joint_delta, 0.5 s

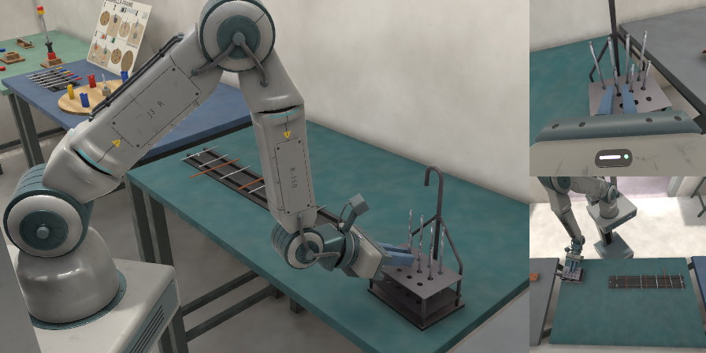R joints 65 46 -3 129 -16 -61 3, 323 -500 895, 55 -72 -42, -79 -61 1, 13. Torso joints 547. Base. Camera -561 -548 1522, 84 28 -46, 28 -96 -7

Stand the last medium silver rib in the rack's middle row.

R365419468592536554331500 B500500500
